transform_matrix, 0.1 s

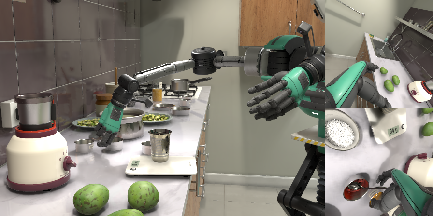R 539 -597 962, 16 -73 -67, 49 64 -58, 46, tips 15 17 124, 23 77 125, 6 78 125, -10 40 66, -21 39 59. L 441 7 1176, 55 -71 -44, -74 -66 15, 96, tips 15 12 123, 21 -106 124, 4 -106 125, -13 -107 122, -28 -104 102. Camera 1128 585 1318, -58 -80 -19, -81 59 0
right matrix: -0.855 0.494 0.159 0.539 0.236 0.644 -0.728 -0.597 -0.462 -0.585 -0.667 0.962; gripper: 0.046; thumb: 0.015 0.017 0.124; index: 0.023 0.077 0.125; middle: 0.006 0.078 0.125; ring: -0.010 0.040 0.066; little: -0.021 0.039 0.059
left matrix: 0.396 -0.738 0.547 0.441 -0.238 -0.658 -0.715 0.007 0.887 0.153 -0.436 1.176; gripper: 0.096; thumb: 0.015 0.012 0.123; index: 0.021 -0.106 0.124; middle: 0.004 -0.106 0.125; ring: -0.013 -0.107 0.122; little: -0.028 -0.104 0.102

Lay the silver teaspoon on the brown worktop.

right matrix: -0.874 0.433 0.219 0.547 0.090 0.589 -0.803 -0.591 -0.477 -0.682 -0.554 0.962; index: 0.023 0.076 0.125; middle: 0.006 0.077 0.125; little: -0.021 0.039 0.060
